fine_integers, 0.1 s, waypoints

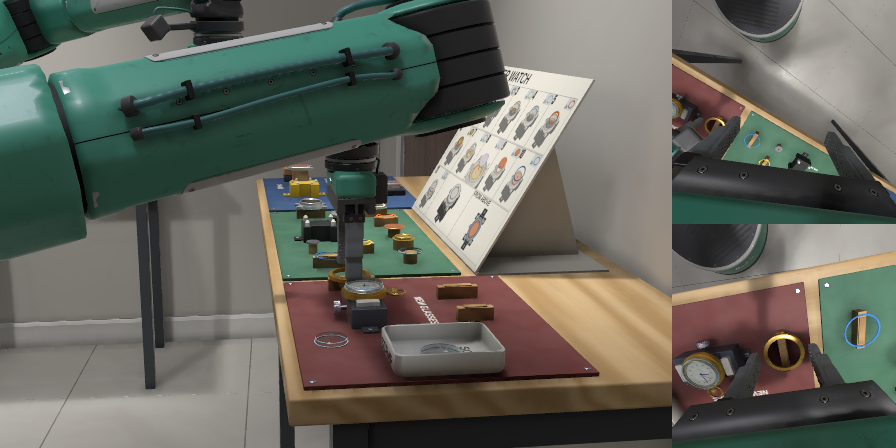R 596 83 36, 0 0 -100, 38 92 0, 63. L 492 247 183, 0 0 -100, 0 100 0, 110. Camera 72 -802 329, 48 85 -23, 87 -49 0
59591,8268,3628,-6102,-30790,22,6262,49158,24662,18296,-1,-31400,29,11000

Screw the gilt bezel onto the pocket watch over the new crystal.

59525,8237,3014,-6071,-30820,-20,6164,49149,24585,18323,-2,-31410,12,11000
